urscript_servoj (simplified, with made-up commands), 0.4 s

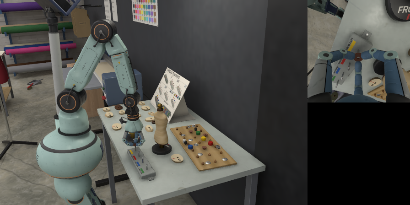R joints 25 22 143 8 12 -33, 264 -130 58, 0 0 -100, 100 -1 0, 18, tips 0 -18 132, 15 6 132, -15 7 132. Torso joints 321. Base. Camera -77 -1394 782, 32 88 -35, 93 -35 -5
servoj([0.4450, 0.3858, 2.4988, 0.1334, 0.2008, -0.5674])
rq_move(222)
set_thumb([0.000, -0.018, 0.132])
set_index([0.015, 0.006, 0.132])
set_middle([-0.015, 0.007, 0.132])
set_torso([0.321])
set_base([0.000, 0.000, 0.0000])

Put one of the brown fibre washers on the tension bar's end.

servoj([0.4444, 0.4069, 2.4982, 0.1480, 0.1802, -0.5817])
rq_move(248)
set_thumb([0.000, -0.013, 0.129])
set_index([0.009, 0.004, 0.129])
set_middle([-0.009, 0.003, 0.128])
